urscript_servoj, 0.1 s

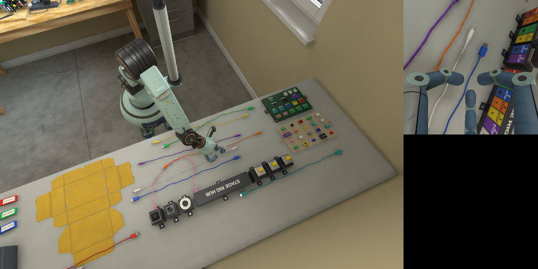R joints -19 25 122 -87 -23 107, 431 268 73, 25 53 -81, 96 -1 29, 25, tips 0 -21 132, 17 10 132, -18 10 132. Torso joints 282. Base. Camera 742 89 1019, -42 13 -90, 38 92 -4
servoj([-0.3349, 0.4442, 2.1349, -1.5209, -0.3957, 1.8600])
rq_move(210)
set_thumb([0.000, -0.021, 0.132])
set_index([0.017, 0.010, 0.132])
set_middle([-0.018, 0.010, 0.132])
set_torso([0.282])
set_base([0.000, 0.000, 0.0000])

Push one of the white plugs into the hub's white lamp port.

servoj([-0.3548, 0.4889, 2.0726, -1.7019, -0.4624, 1.9141])
set_index([0.018, 0.010, 0.132])
